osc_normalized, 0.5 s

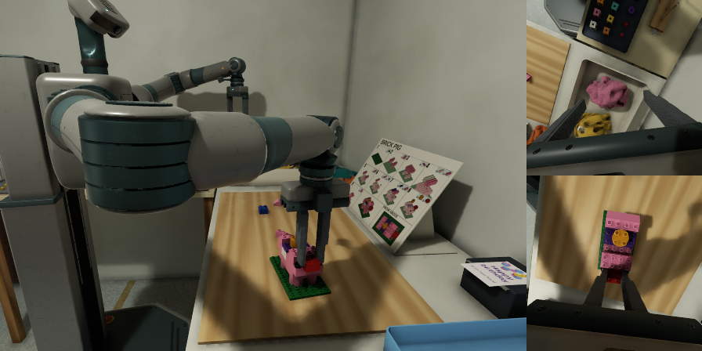R 522 -450 96, 0 0 -100, 100 -2 0, 30. L 539 479 291, 0 0 -100, -35 94 0, 128. Base. Camera 279 -931 429, 26 92 -28, 96 -27 2

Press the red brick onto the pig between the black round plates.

[0.000, -0.001, 0.018, 0.000, 0.000, 0.000, 0.29, 0.000, 0.000, 0.000, 0.000, 0.000, 0.000, -1.00, 0.000, 0.000, 0.000]
